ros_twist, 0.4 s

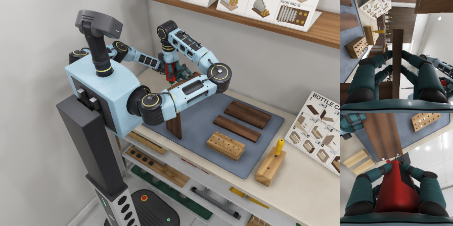R 358 -49 456, -2 -1 -100, -35 -94 1, 16, tips 20 -15 128, 19 17 129, -19 18 129, -19 -18 129. L 543 6 281, -3 -100 7, 2 7 100, 8, tips 19 13 130, 19 -12 130, -19 -13 130, -19 12 130. Base. Camera -395 -849 1291, 47 53 -71, 69 -72 -8

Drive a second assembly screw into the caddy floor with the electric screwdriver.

right_twist: {linear: {x: 0.008, y: 0.065, z: 0.000}, angular: {x: -0.01, y: -0.01, z: -1.11}}
right_gripper: {position: 0.000}
right_thumb: {thumb_x: 0.000, thumb_y: 0.000, thumb_z: 0.000}
right_index: {index_x: 0.000, index_y: 0.000, index_z: 0.000}
right_middle: {middle_x: 0.000, middle_y: 0.000, middle_z: 0.000}
right_ring: {ring_x: 0.000, ring_y: 0.000, ring_z: 0.000}
left_twist: {linear: {x: 0.000, y: 0.001, z: 0.000}, angular: {x: 0.00, y: 0.00, z: -0.01}}
left_gripper: {position: 0.000}
left_thumb: {thumb_x: 0.000, thumb_y: -0.001, thumb_z: -0.003}
left_index: {index_x: 0.000, index_y: 0.000, index_z: 0.000}
left_middle: {middle_x: 0.003, middle_y: 0.001, middle_z: -0.003}
left_ring: {ring_x: 0.000, ring_y: 0.000, ring_z: 0.000}
cmd_vel: {linear: {x: 0.000, y: 0.000}, angular: {z: 0.000}}
